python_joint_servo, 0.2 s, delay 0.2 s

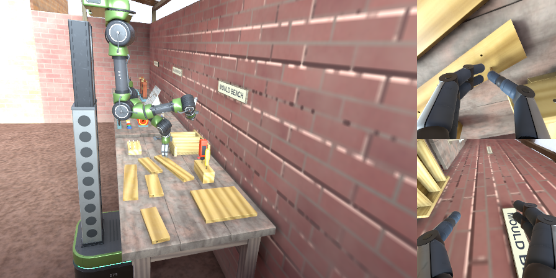R joints 16 -5 111 49 -92 -71, 509 -114 401, 44 90 1, 0 -1 100, 94, tips 0 -56 146, 12 55 147, -12 55 147. L joints -49 6 65 -36 -91 -58, 362 -5 50, 1 1 -100, 39 92 2, 5, tips 0 10 143, 12 -12 146, -12 -12 146. Torso joints 807. Base. Camera 12 -1671 745, 35 88 -31, 94 -34 8
right.servo_j([0.276, -0.088, 1.935, 0.862, -1.611, -1.245])
right.gripper.move(0.094)
right.move_thumb(0.000, -0.056, 0.146)
right.move_index(0.012, 0.055, 0.147)
right.move_middle(-0.012, 0.055, 0.147)
left.servo_j([-0.859, 0.108, 1.127, -0.628, -1.595, -1.007])
left.gripper.move(0.005)
left.move_thumb(0.000, 0.010, 0.143)
left.move_index(0.012, -0.012, 0.146)
left.move_middle(-0.012, -0.012, 0.146)
torso.move(0.807)
base.move(0.000, 0.000, 0.000)

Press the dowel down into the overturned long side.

right.servo_j([0.277, -0.085, 1.937, 0.862, -1.615, -1.241])
right.gripper.move(0.095)
right.move_thumb(0.000, -0.057, 0.146)
left.servo_j([-0.857, 0.101, 1.140, -0.617, -1.590, -1.014])
left.gripper.move(0.011)
left.move_thumb(0.000, 0.016, 0.148)
left.move_index(0.012, -0.012, 0.147)
left.move_middle(-0.012, -0.011, 0.146)
torso.move(0.805)
base.move(0.000, 0.000, -0.001)
